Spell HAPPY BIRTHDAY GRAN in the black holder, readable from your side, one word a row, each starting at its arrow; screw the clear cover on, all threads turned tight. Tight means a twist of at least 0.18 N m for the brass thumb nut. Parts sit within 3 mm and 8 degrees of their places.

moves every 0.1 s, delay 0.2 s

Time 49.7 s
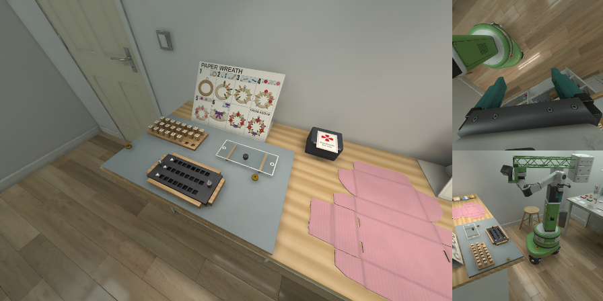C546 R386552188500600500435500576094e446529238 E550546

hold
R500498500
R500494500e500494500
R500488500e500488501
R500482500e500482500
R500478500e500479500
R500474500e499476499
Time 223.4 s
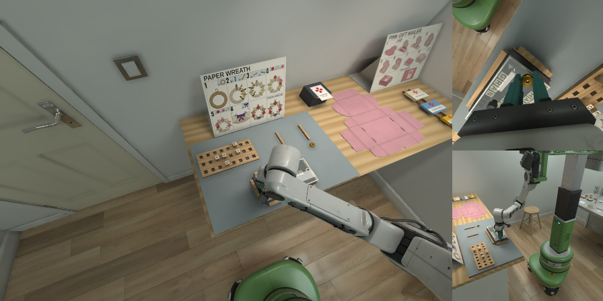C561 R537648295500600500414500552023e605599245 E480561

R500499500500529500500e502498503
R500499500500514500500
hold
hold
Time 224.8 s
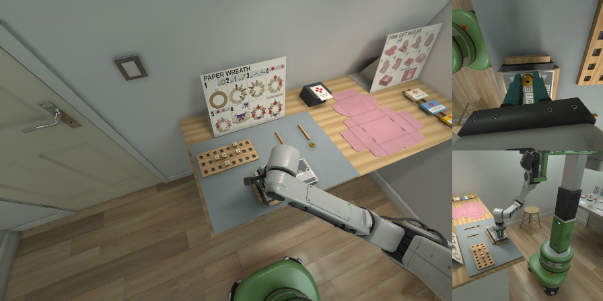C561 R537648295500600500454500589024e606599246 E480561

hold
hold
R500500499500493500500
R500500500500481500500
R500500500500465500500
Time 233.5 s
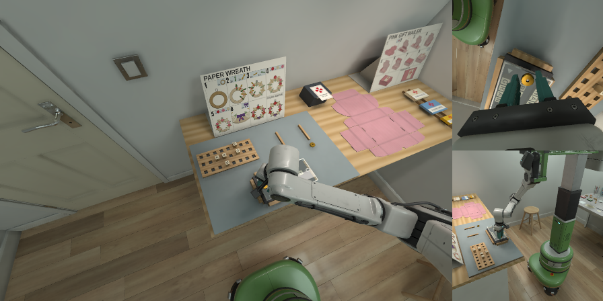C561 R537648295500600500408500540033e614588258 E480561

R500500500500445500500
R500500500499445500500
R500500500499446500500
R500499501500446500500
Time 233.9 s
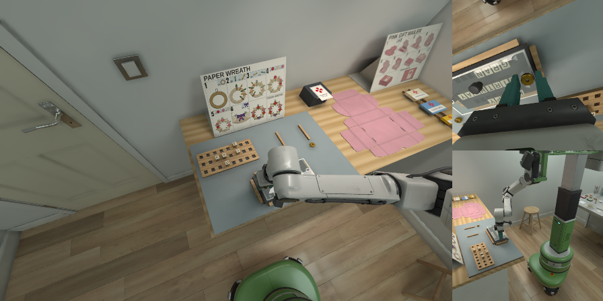C561 R537648295500600500407500463033e618573274 E480561

R500499500500445500500
R500499500500445500500e491460535
R500500500499445500500
R500500500499445500500e488470525
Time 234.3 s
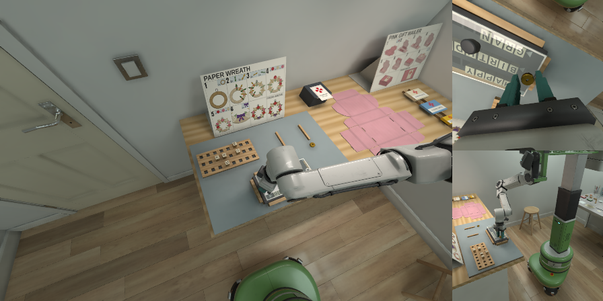C561 R537648295500600501460501408033e616557288 E480561

R500499500500445500500e494486511
R500499499500446500500e499497502
R500500500500446500500e501501499
R500500500500445500500e501501499
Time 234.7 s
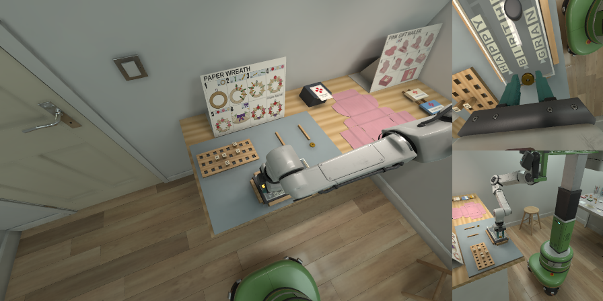C561 R537648295500600500537500407033e613549295 E480561

R500500500500445500500e501501499
R500499500500445499500e498497503
R500499500500445499500e497496504
R500500500500445500500e499497502
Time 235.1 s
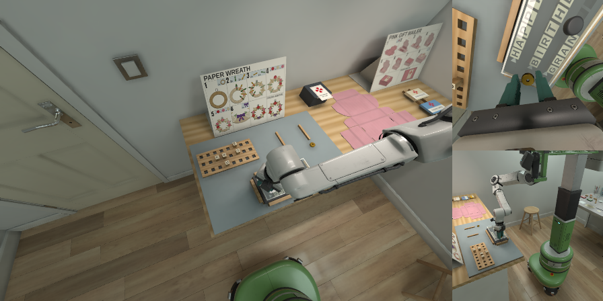C561 R537647295500600500592500460033e613549295 E480561

R500500500500447500500e501499500
R500500500500456500500e502502498
R500500500500467500500e500500500
R500500499500482500500
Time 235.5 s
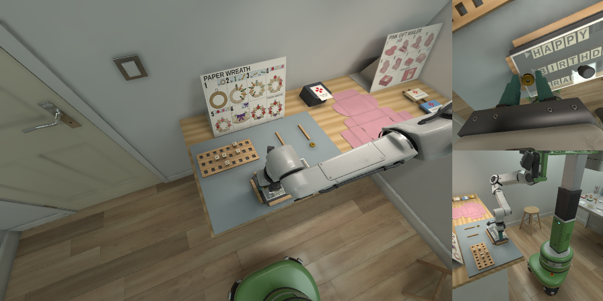C561 R537648295500600500595500531033e612548295 E480561

hold
hold
hold
R500499500500500500476
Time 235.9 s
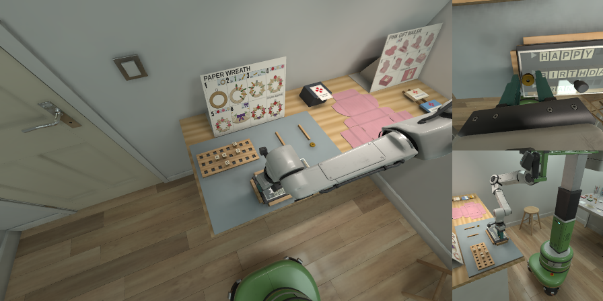C561 R537648295500600500589500546033e612548296 E480561

hold
hold
R500500500
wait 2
R500500500500506500500
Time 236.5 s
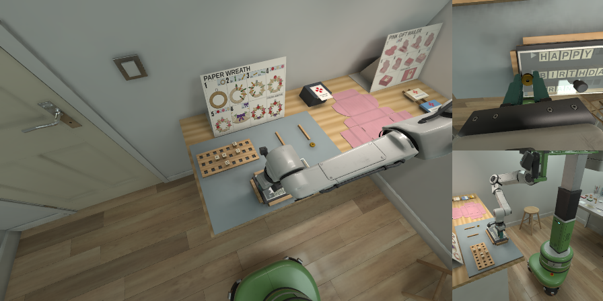C561 R537647295500600500589500546023e612548296 E480561

R500500500500517500500
R500500500500532500500
R500500500500546500500e513533472
R500500499500554500500
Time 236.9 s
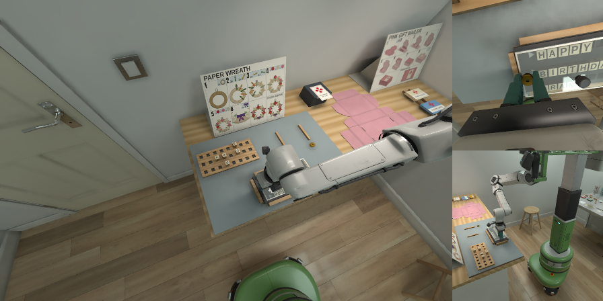C561 R537647295500600500597500524023e614552293 E480561

R500500499500557501500
R500500499500558501500
R499500500500558501500e501542460
R499500500500558500500
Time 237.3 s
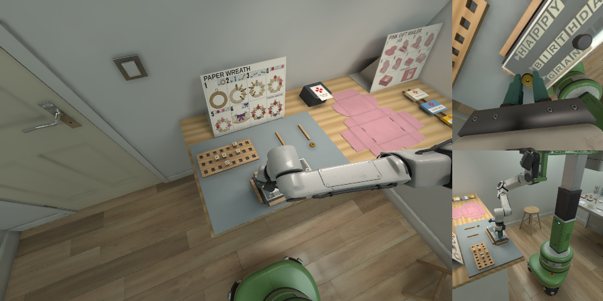C561 R537647295500600500585500447023e618568278 E480561

R499500500501558500500
R499500500501558500500e488540459
R499500500501558501500
R499500500501558501500
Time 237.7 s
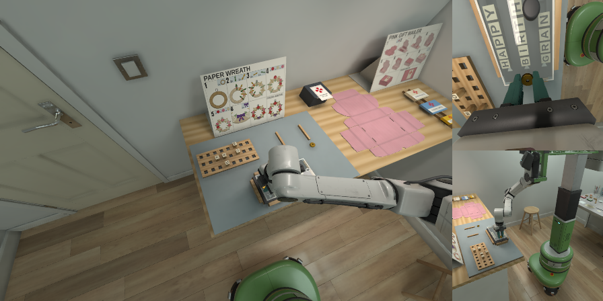C561 R537648295501600500519500402023e615584262 E480561

R499500500501558500500e475535460
R499500500501558500500e479526470
R499500500501558500500e488513484
R500500500501557500500e496505494
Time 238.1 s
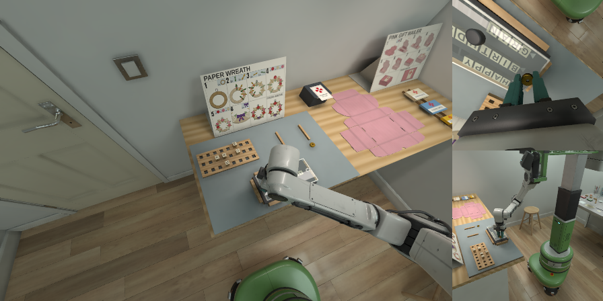C561 R537648295500600500440500420023e607598247 E480561

R500500500501557500500e499501498
R500500500501558500500e501499501
R500500500501558500500e500499500
R500500500501552500500e500500500
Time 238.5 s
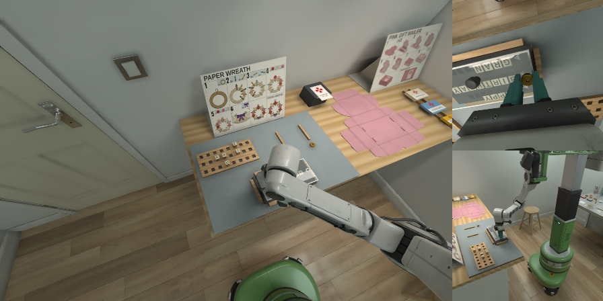C561 R537648295500600499401500489023e606599246 E480561

R500500500501541500500e498502498
R500500500500527500500e498502498
R500500500500514500500
hold
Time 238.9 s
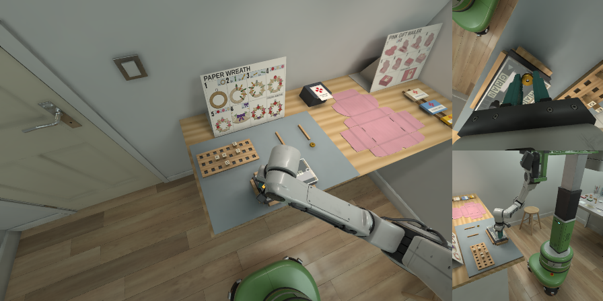C561 R537648295500600500411500545025e606599245 E480561

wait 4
R500501500
hold
hold
R500501500500501500514
hold
hold
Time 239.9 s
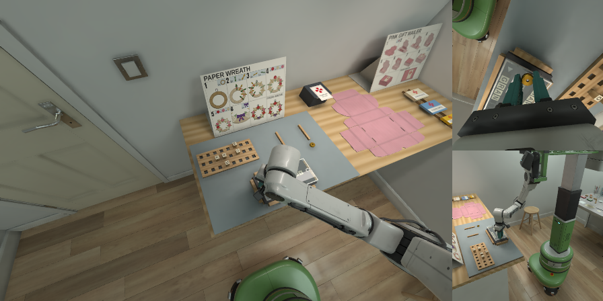C561 R537648295500600500413500548024e605599245 E480561

hold
hold
hold
R500495500e504496505
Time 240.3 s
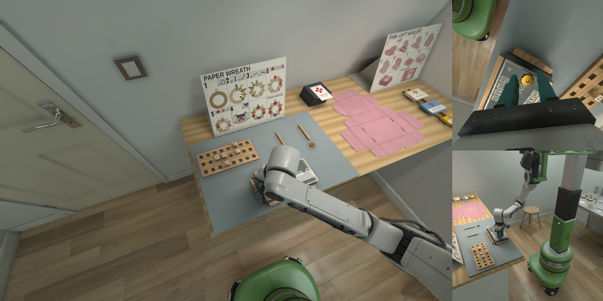C561 R537648295500600500413500549038e605599245 E480561

R501487500e509491513
R507482506500496500500e514485516
R519483516500490500500e519481515
R528489522500480500500
R531495525500469500500
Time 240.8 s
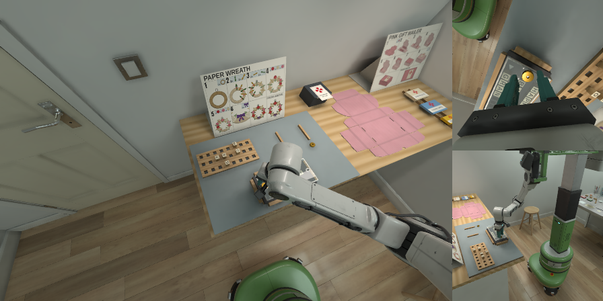C561 R539643296500600500411500546038e610594250 E480561

R531497525499461500500
R531499525499459500500
R532499525500459500500e522467512
R532499525500458500500e519469510
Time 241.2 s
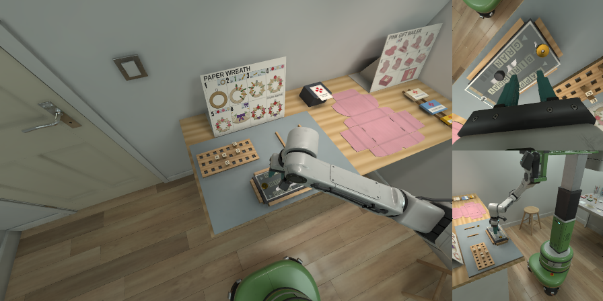C561 R552641307500600500400500502038e622579258 E480561

R532500525500458500500e517466512
R531500525500458500500
R531499525500459500500
R531499525500459500500
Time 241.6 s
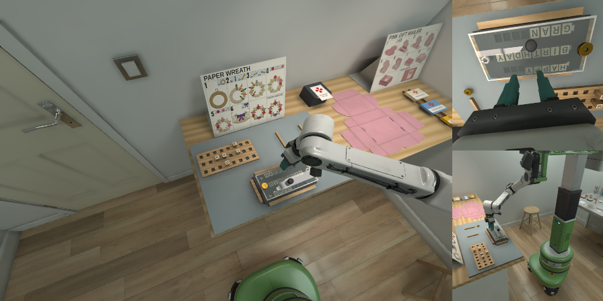C561 R565641317500600500416500446038e629565263 E480561

R531499525500459500500
R531500525500458500500
R531500525500458500500
R532499524500458500500
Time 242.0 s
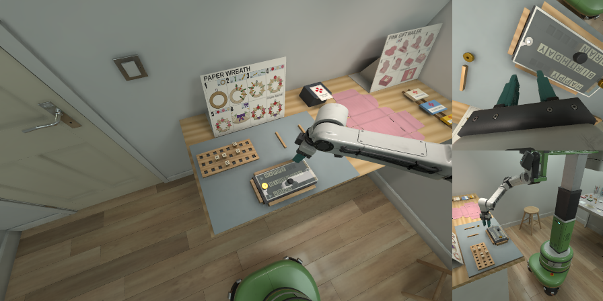C561 R577641328500600500460500408038e632552269 E480561

R531499524500458500500
R531499524500459500500
R531502525500459500500
R531505524500458500500e494488514
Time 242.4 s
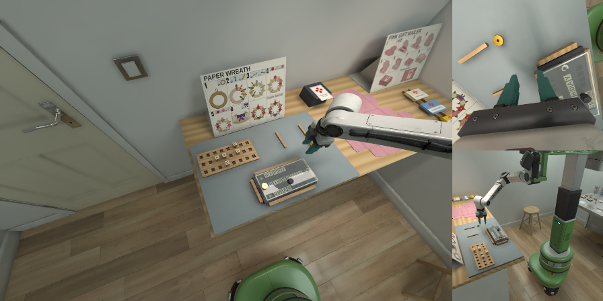C561 R590641338500600500518500402038e632543274 E480561

R527512522500461500500e491496515
R523519519500467500500
R516525512500477500500
R509524506
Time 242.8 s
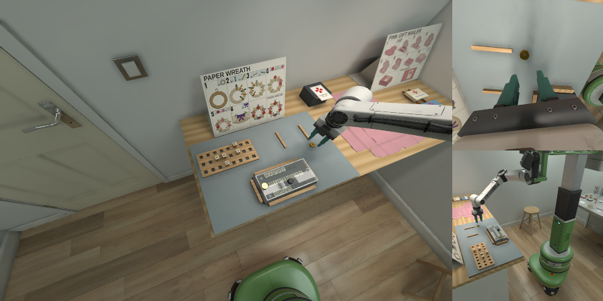C561 R602644348499600500568500426038e629542280 E480561

R503518502
R501510501
R500504500
hold
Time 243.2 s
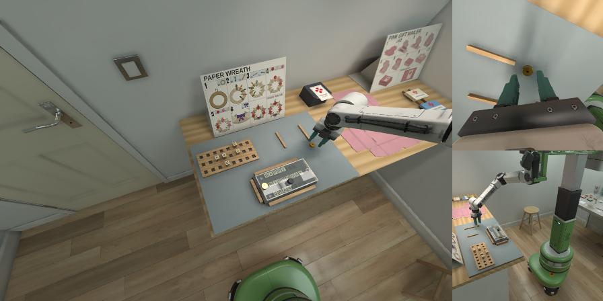C561 R606653350499600500578500437038e626547282 E480561

hold
R500500500
hold
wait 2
R502505501500491500500
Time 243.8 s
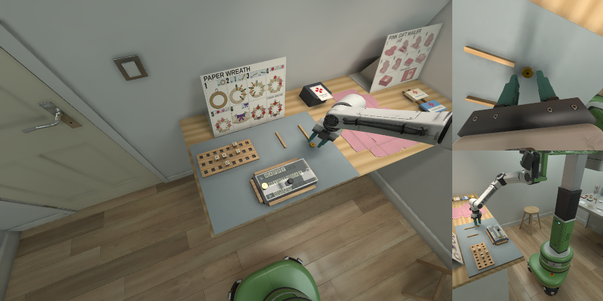C561 R606654350500600500578500437038e626548282 E480561

R503510502500483500500
R503514502500484500500
R501514501500490499500
R501511500500495499500
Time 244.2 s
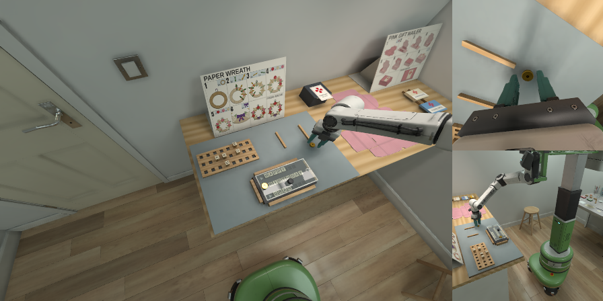C561 R606658351499600500587500451038e624550283 E480561

R500506500
hold
hold
hold
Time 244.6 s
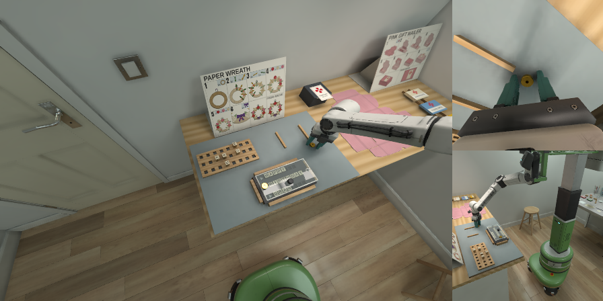C561 R607661351500600500589500455038e623552283 E480561

R500499500500500500471
hold
hold
hold
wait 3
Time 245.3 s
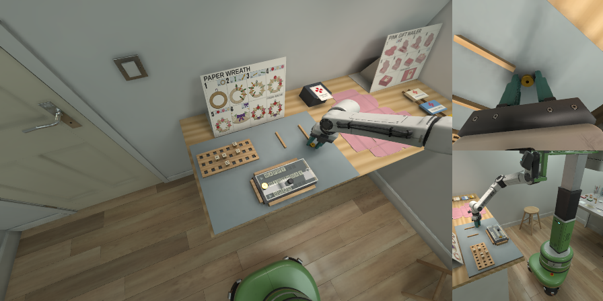C561 R607661351500600500589500455025e623552283 E480561

hold
R500496500e501494502
R500488500
R500475500500496500500
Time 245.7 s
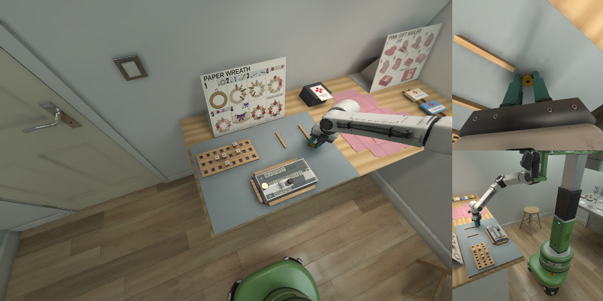C561 R607660351500600500589500455025e623551284 E480561

R500460499500488501500
R495453491500479501500
R489456479500473500500e519460485
R482468466500470500500e517465484
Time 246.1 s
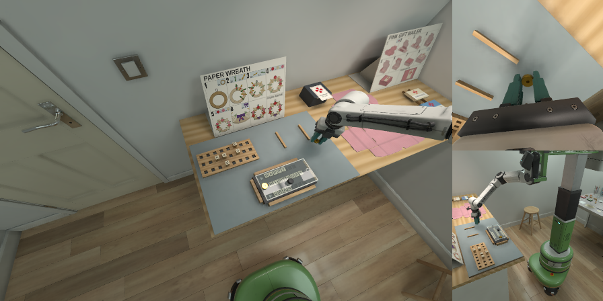C561 R606646350500600500595500469025e628540281 E480561

R477482457499468500500
R474493452499468500500
R474499451499469500500
R476500455499472501500
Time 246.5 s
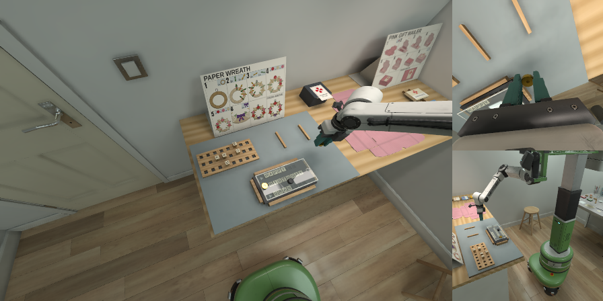C561 R597637334500600500599500514025e635529274 E480561

R478501461500477501500
R482501469500485500500
R487501477
R492501485
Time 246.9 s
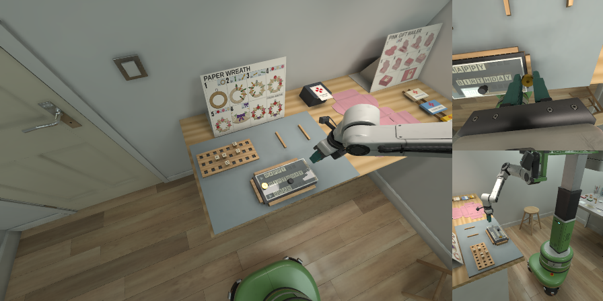C561 R588637317500600500589500545025e638527269 E480561

R496502492
R499502497
hold
R500500500
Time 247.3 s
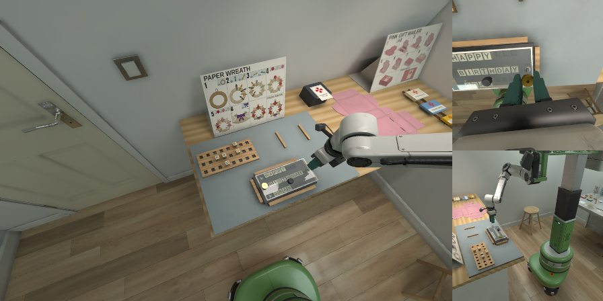C561 R586638313500600500589500546025e638529267 E480561

hold
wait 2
R500506501
R499512501
R499516501
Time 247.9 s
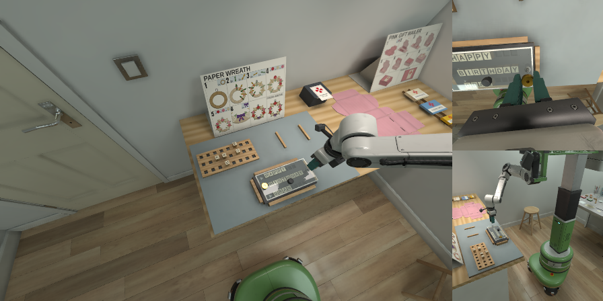C561 R586639313500600500589500546025e638529268 E480561

R499516500
R500513500
R500510500
R500507500e500510497
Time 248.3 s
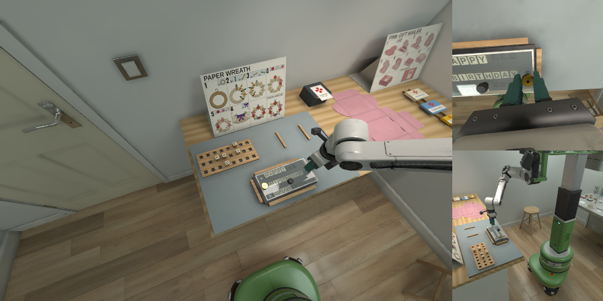C561 R586645313500600500589500546025e637535268 E480561

R500506500500502500500e502515491
R500504499500511500500e503521485
R500503500500524500500e503523483
R500503499500540501500
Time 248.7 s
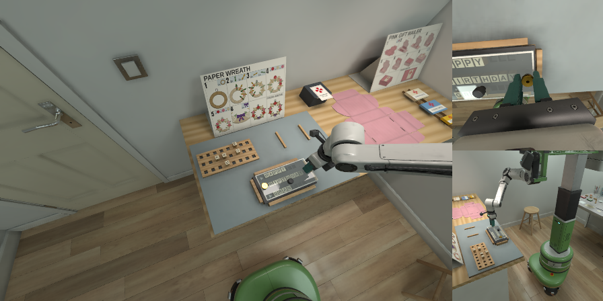C561 R586647314500600500591500541025e638540265 E480561

R500503499500552501500
R500503499500558500500
R500503499500560500500
R499503499501560500500e493539473
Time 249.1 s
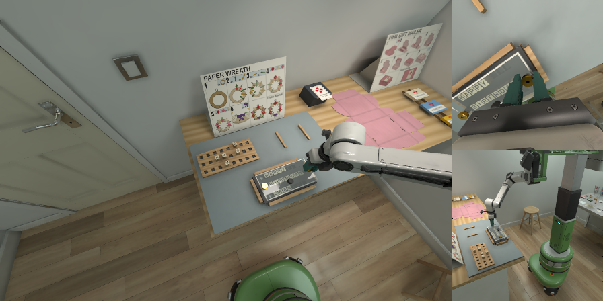C561 R586647314500600500597500476025e638551257 E480561

R499503499501560500500
R499502499500560501500
R499502499500560501500
R498502499500559501500
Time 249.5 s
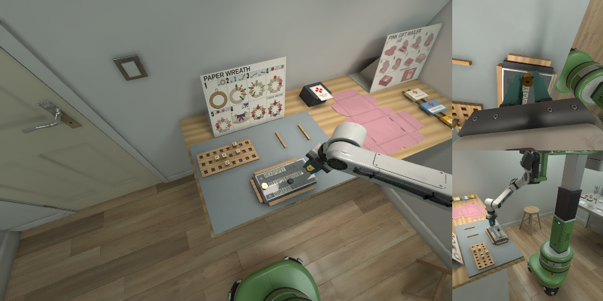C561 R586647314500600500547500411025e635566247 E480561

R498502499501559500500
R498502499501559500500
R498502499501560501500e477533484
R498502500500560501500
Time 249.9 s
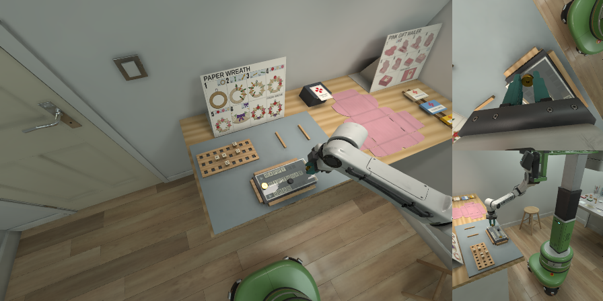C561 R586647313501600500466501406025e627580239 E480561

R498502500500559501500
R498502500501559500500
R498502500501560500500
R498502500500560501500
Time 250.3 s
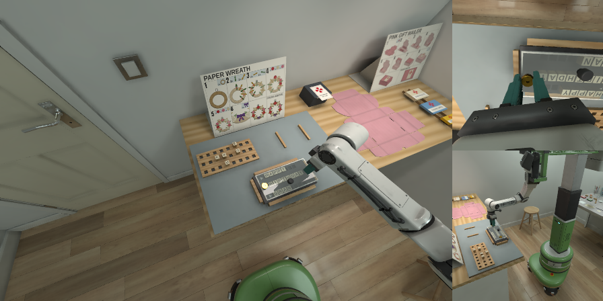C561 R586647313501600500407501462025e616593233 E480561

R498502500500560501500e461526494
R499502500501559500500e479513497
R499502500501559500500e494504499
R499502500500559500500e498502500
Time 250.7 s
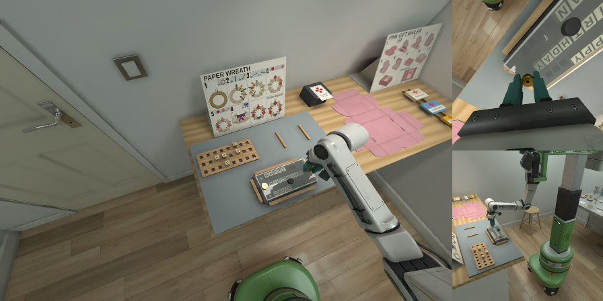C561 R586647313501600500410501544025e602603231 E480561

R499502500500560500500e496502500
R499502500500560500500e501499500
R500502500500558500500e503498500
R500502500500548500500e508495500
